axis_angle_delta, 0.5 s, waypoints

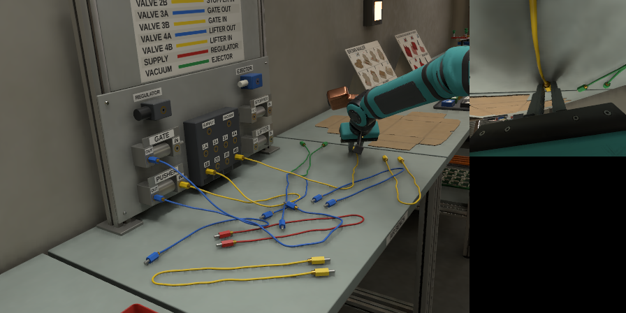R 941 -125 17, 62 -27 -73, 40 92 0, 14. Camera -236 702 472, 90 -31 -31, -35 -93 -7

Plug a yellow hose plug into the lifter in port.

position: 0.5 3.8 8.3; rotation: 0.00 -0.04 1.00 10.3; gripper: 0.0
